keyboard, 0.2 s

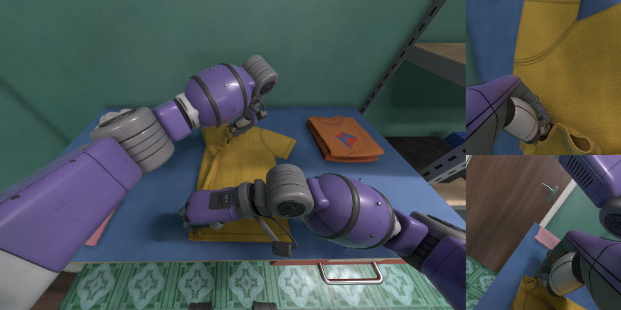R -84 370 111, -41 91 0, -91 -41 -1, 0, tips 15 50 120, 22 55 125, 3 56 125, -12 50 122. L -5 360 418, -69 73 0, -61 -58 -53, 0, tips 15 -46 122, 21 -57 126, 3 -53 124, -12 -50 122. Base. Head 0 49. Camera 1179, 0 75 66, 100 0 0

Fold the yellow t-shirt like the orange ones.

R> f2 j1 L> d1 f8 j1
